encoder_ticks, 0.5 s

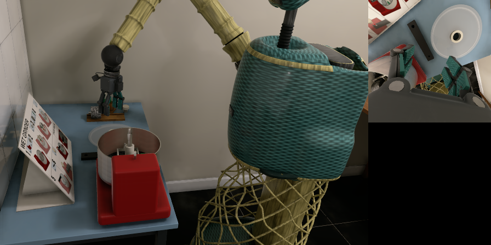R joints 140 20 27 113 -49 -44 -97, 686 -136 223, 3 2 -100, -58 -81 -4, 76. Torso joints 610. Base. Camera 563 1140 861, -14 -87 -47, -99 10 9
3637,2279,2354,3331,1495,1552,949,76,610,0,0,2048

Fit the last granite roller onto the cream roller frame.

3601,2338,2244,3258,1513,1570,999,79,610,0,0,2048
